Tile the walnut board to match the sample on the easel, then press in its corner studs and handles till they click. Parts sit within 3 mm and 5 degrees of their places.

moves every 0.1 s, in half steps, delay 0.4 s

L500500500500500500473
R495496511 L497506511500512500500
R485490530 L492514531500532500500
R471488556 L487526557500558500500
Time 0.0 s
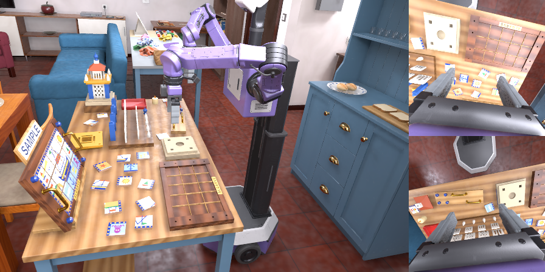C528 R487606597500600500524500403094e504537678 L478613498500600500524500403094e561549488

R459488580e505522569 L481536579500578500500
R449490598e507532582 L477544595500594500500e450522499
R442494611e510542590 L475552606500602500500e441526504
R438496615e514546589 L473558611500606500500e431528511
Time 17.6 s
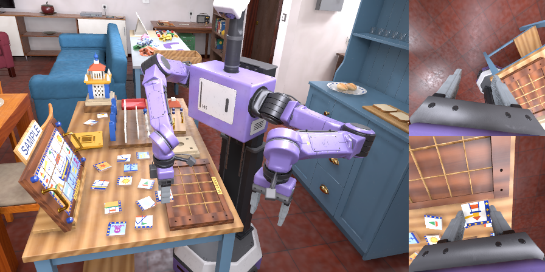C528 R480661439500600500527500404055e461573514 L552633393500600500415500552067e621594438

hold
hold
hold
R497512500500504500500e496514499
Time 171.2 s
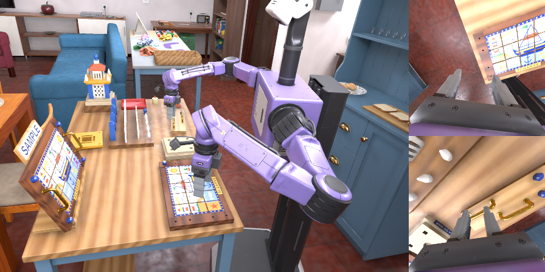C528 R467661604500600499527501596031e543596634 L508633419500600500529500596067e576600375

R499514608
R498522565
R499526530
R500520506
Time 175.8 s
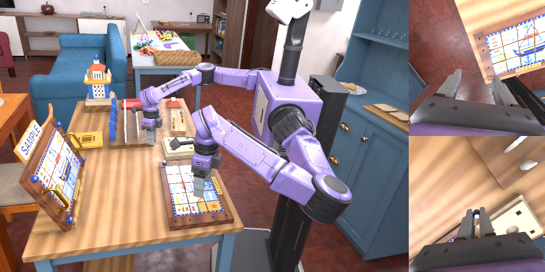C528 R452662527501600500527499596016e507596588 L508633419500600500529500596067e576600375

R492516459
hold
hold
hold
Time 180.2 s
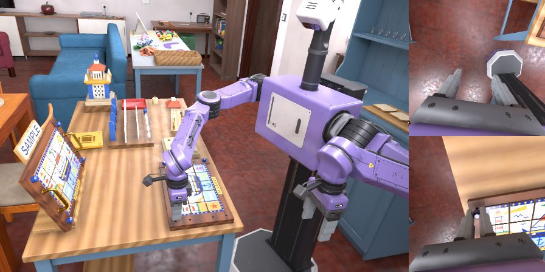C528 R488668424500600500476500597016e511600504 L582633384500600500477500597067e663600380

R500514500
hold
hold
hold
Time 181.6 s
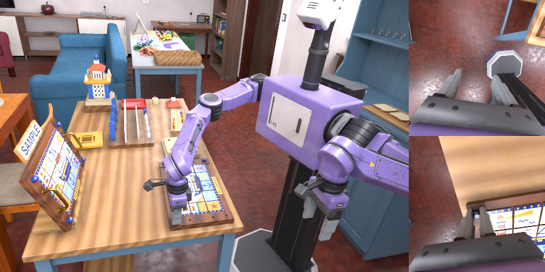C528 R488672424499600499476500597016e512603503 L582633385500600500477500597067e663600380

R500494500
hold
hold
hold
hold
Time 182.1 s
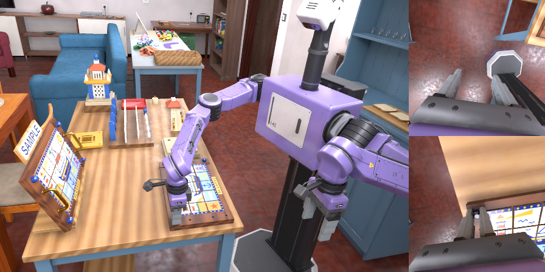C528 R488672424500600500476500597016e512602503 L582633384500600500477500597067e663600380

R500494500500500500515
hold
hold
hold
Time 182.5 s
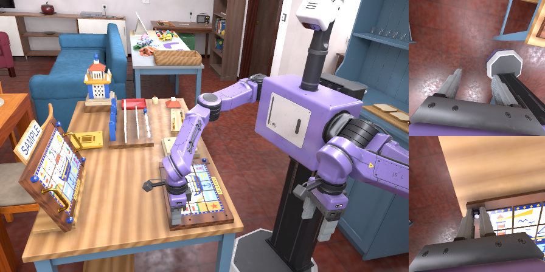C528 R488672424500600500476500597016e512602503 L582633384500600500477500597067e663600380

hold
hold
hold
R501500501
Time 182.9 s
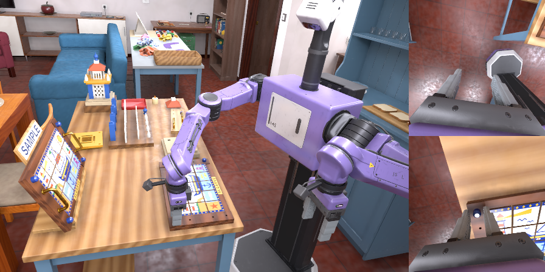C528 R488671424500600500476500597031e512602503 L582633384500600500477500597067e663600380

R501502501
hold
hold
R501500501
hold
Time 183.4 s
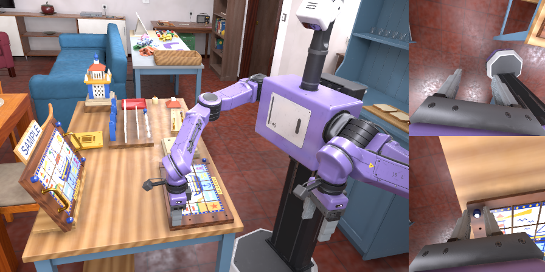C528 R488671424500600500476500597031e512602503 L582633384500600500477500597067e663600380

hold
R499482501
R499466507
R498456534500504500500e464476549
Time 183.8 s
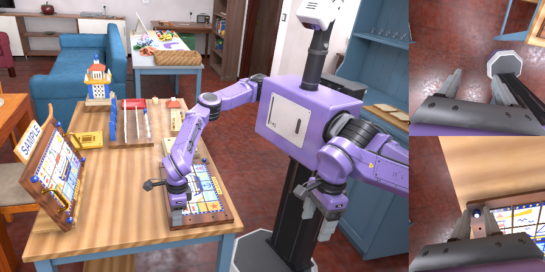C528 R489672424500600500476500597031e512602503 L582633384500600500477500597067e663600380

R497460572500508500500
R495466615500514500500
R494474644500518500500e430462652
R494482661501522499500e443470662
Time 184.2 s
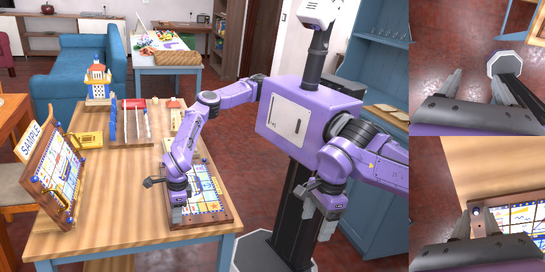C528 R489668425500600500476500597031e511600504 L582633384500600500477500597067e663600380

R495486666501522499500e461478663
R495488666501524499500
R495492666501524499500
R495492666501524499500e511488655
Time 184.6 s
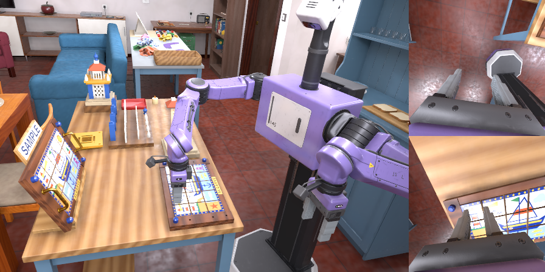C528 R488663440499600499483500599031e499594523 L582633384500600500477500597067e663600380

R495494666503524497500e526494657
R495496666503524497500e542504658
R495496666501522499500e557506650
R495496666501522499500e573516649
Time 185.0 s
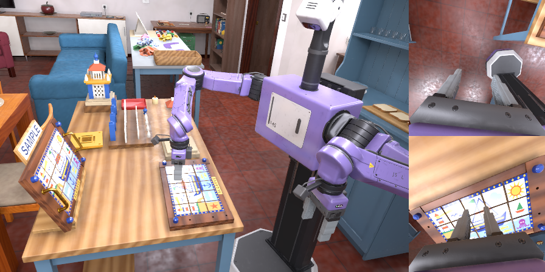C528 R486660473499600499499501600031e494590552 L582633384500600500477500597067e663600380

R495496666501522499500
R494498667501524499500
R493498666503524500500
R494500664503524500500
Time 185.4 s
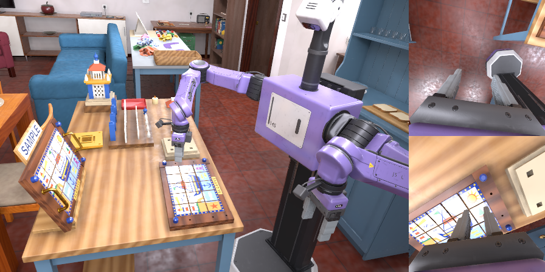C528 R485659501500600499512501599031e500590580 L582633384500600500477500597067e663600380

R494498664503524500500
R495500666501524499500
R494500667501524499500
R494500667501522499500
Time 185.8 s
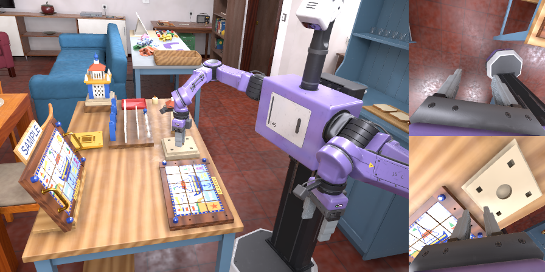C528 R484659530500600499526501596031e517594604 L582633384500600500477500597067e663600380

R494500667503522500500
R494500667503524500500
R494502667503524500500
R494502667501524499500
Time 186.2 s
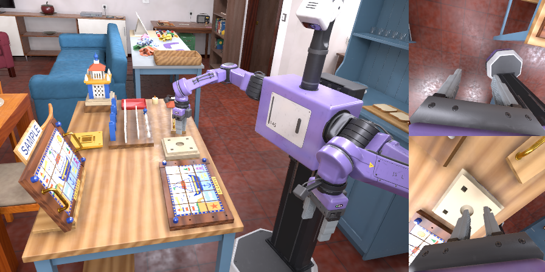C528 R482658559500600499540501592031e539600618 L582633384500600500477500597067e663600380

R494502667501524499500
R494502667501524499500
R494504667503524500500
R495504668503522500500
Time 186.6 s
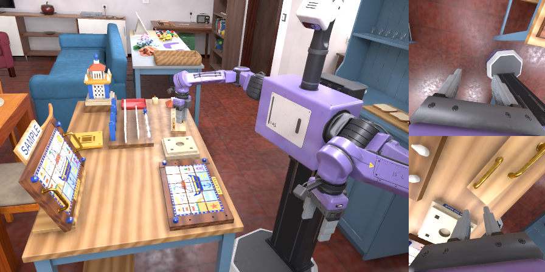C528 R481658587500600499552501585031e556604622 L582633384500600500477500597067e663600380

R497506664503520500500
R497508647503516500500
R496514622501514501500
R497532578e483514497
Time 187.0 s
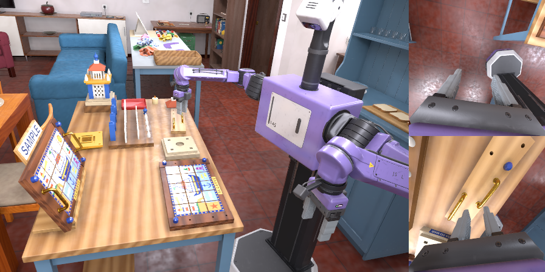C528 R480659616500600499564501577031e563606622 L582633384500600500477500597067e663600380

R499548538e489518497
R500542511
hold
hold
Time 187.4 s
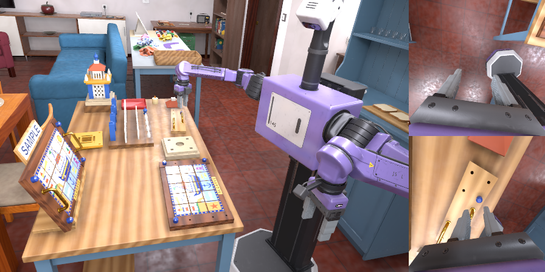C528 R479661640500600499571501570031e561607622 L582633384500600500477500597067e663600380

hold
hold
hold
R497504497
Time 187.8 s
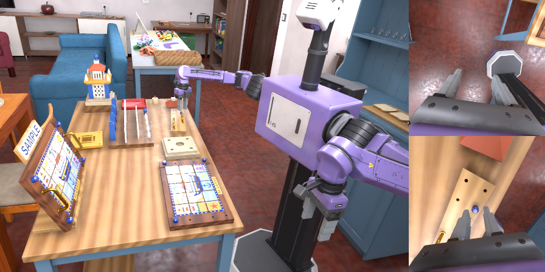C528 R479667643500600500572500570031e560609622 L582633384500600500477500597067e663600380

R494508494501502499500
R494514494
R497520497
R500526500
R500528500
R501522501
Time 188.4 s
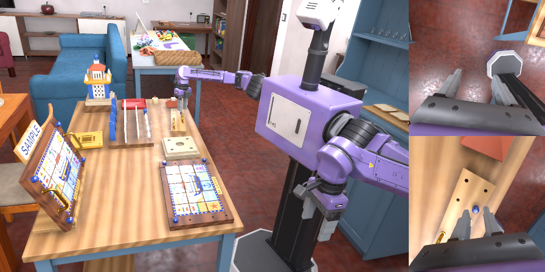C528 R478667642500600500572500569031e560609622 L582633384500600500477500597067e663600380

hold
hold
hold
R500500500500500500469
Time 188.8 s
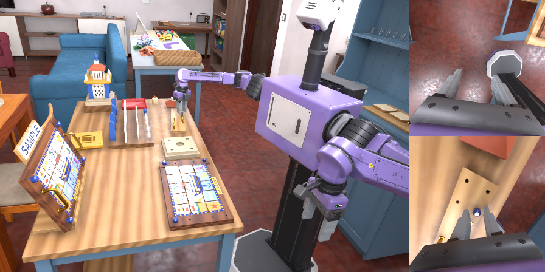C528 R478672642500600500572499569031e559610621 L582633384500600500477500597067e663600380

hold
hold
hold
R500494500
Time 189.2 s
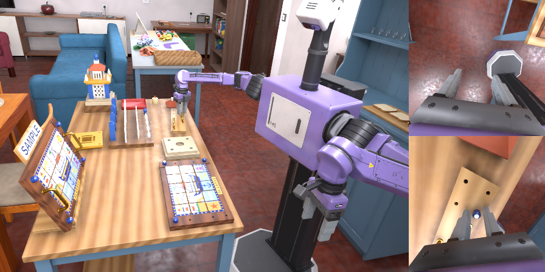C528 R478673642500600501572499569031e559610621 L582633384500600500477500597067e663600380

R500468500
R500438500
R500416500
R501412493
R509434462e514490503
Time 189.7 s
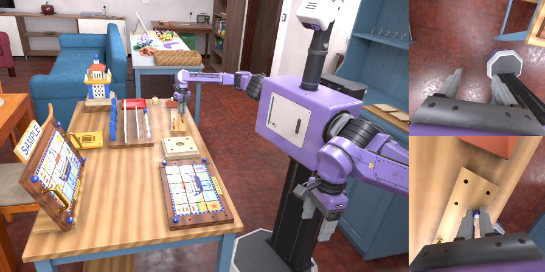C528 R478673642500600500572499569016e559610621 L582633384500600500477500597067e663600380

R517460425e528496502
R528482385e542498502
R535492358e542492502
R540496344e535492501
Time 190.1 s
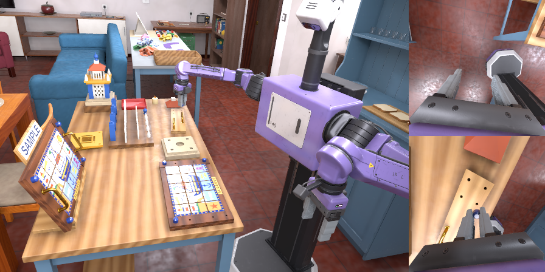C528 R478659642500600501572500569016e560607622 L582633384500600500477500597067e663600380

R541498340
R541498340
R541500340
R540500338
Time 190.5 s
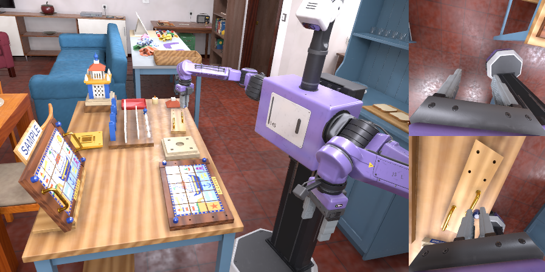C528 R483655622500600502572499569016e566606622 L582633384500600500477500597067e663600380

R536500340
R517500339
R498502339
R483502336
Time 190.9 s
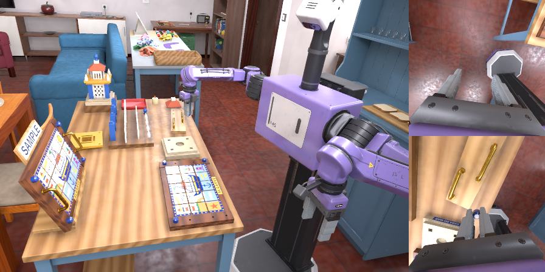C528 R489654598500600501572499569016e569603623 L582633384500600500477500597067e663600380

R485504335
R498502333497500500500
R512502336
R527502337
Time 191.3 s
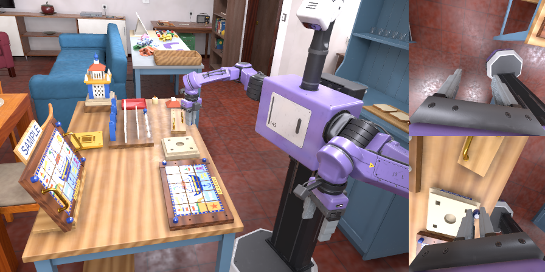C528 R493654566500600501572499569016e558599623 L582633384500600500477500597067e663600380

R541502340
R557502344
R570502350
R586504360
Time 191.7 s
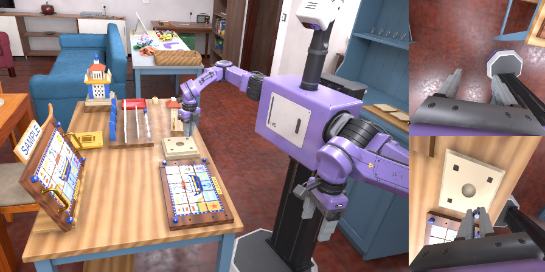C528 R493655538500600501572499569016e532596614 L582633384500600500477500597067e663600380

R594504366e416488363
R586504360e426488347
R570506353e439494330
R554506344e456492324
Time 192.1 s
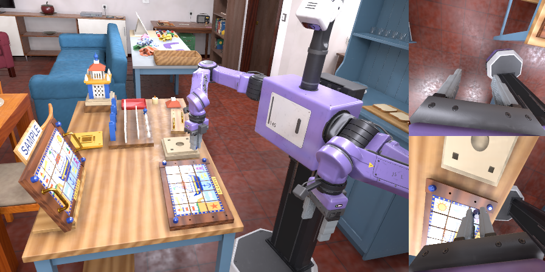C528 R501655514500600501572499569016e510594597 L582633384500600500477500597067e663600380

R546508341e476500324
R543510338e495502328
R541512340e512510333
R541514340e529510338
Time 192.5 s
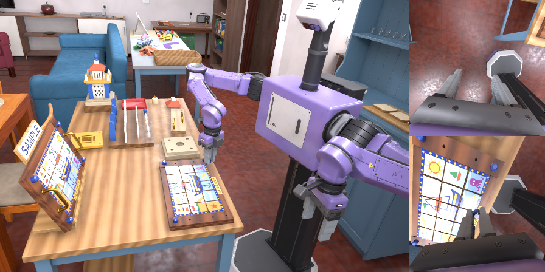C528 R517656487500600501572499569016e497591571 L582633384500600500477500597067e663600380

R540518344e542520348
R536524359e548522371
R528528385e545524396
R517532430e533522437
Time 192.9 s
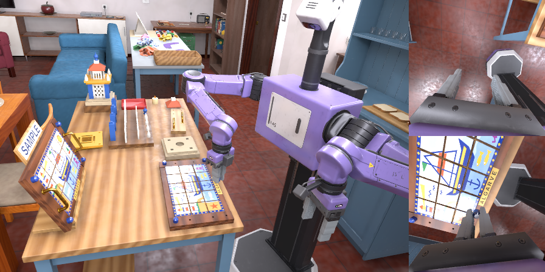C528 R525658459501600502572499569016e495591540 L582633384500600500477500597067e663600380

R507532467e517520471
R500522492e504514493
hold
hold
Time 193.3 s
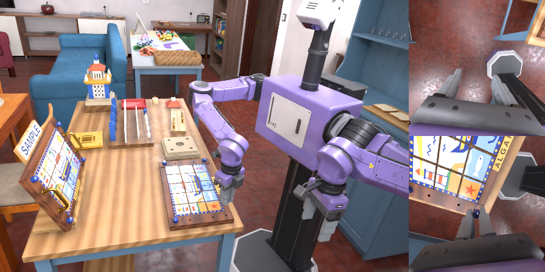C528 R531662436501600501572499569016e502595516 L582633384500600500477500597067e663600380

hold
hold
R500512500
R500522500500498500500
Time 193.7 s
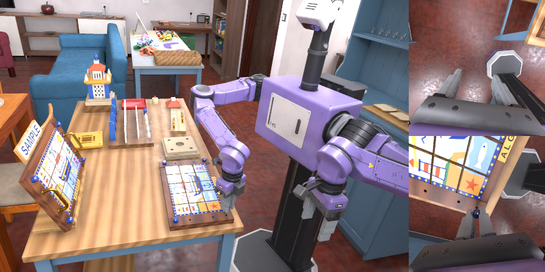C528 R531666434500600500572500569016e505597512 L582633384500600500477500597067e663600380

R500530500
R500528500
R500524500
R501520501
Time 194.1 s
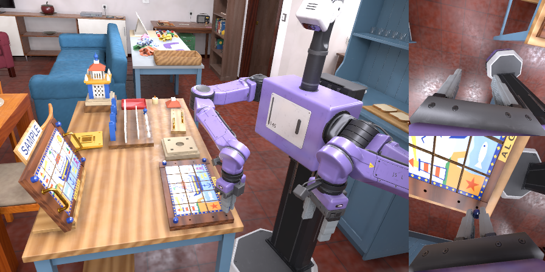C528 R531666434500600500572500569016e505598512 L582633384500600500477500597067e663600380

hold
R500506500
hold
hold
